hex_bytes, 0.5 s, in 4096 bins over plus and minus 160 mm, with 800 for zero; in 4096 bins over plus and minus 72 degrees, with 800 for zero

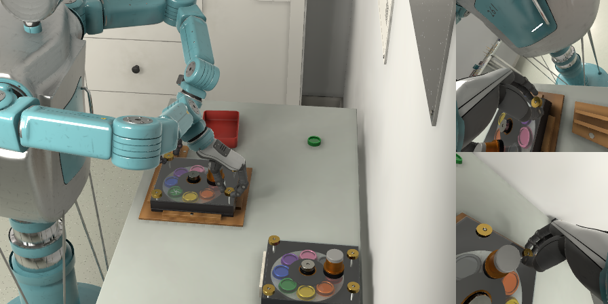R -6 1091 1427, 0 100 -1, 95 0 -32, 14, tips 16 32 124, 24 62 125, 5 60 125. L -158 1090 1573, 1 100 0, 75 0 66, 29, tips 15 -25 125, 24 -69 125, 7 -69 126. Base. Camera 1150, 0 57 82, 100 1 0

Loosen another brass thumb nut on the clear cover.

7F47FA7FF80480725FFE97F173285080F86182980D85F82C7FE8007F8806802DA0B29800800800800800800800800800800800800
